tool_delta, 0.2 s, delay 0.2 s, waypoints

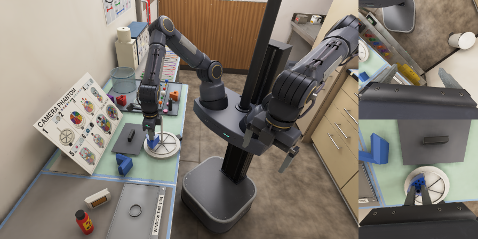R -100 661 685, 0 100 0, 10 0 100, 15. L 262 451 398, 0 100 0, 64 0 -77, 110. Base. Camera 758, 2 63 77, 100 -4 0

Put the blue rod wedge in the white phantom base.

R494503520500500500485 L500499501500500500500 B499500500
